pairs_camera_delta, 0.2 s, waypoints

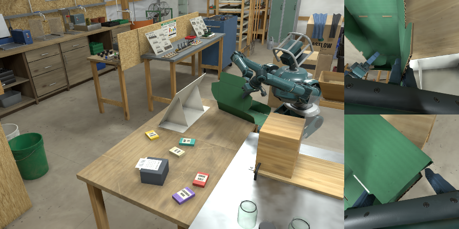R 481 -113 2026, -35 90 26, -6 -30 95, 100. L 467 -116 1737, -25 53 81, -90 18 -40, 6. Base. Camera 1696, -4 -89 -46

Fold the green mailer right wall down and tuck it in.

R: position x=-16 y=+4 z=-3 rotation rx=+3.6 ry=-9.2 rz=-1.3 grip=-1 | L: position x=+1 y=+5 z=+4 rotation rx=-0.8 ry=+1.5 rz=+0.6 grip=-6 | base forward=+0 left=+0 turn_left=+0.0
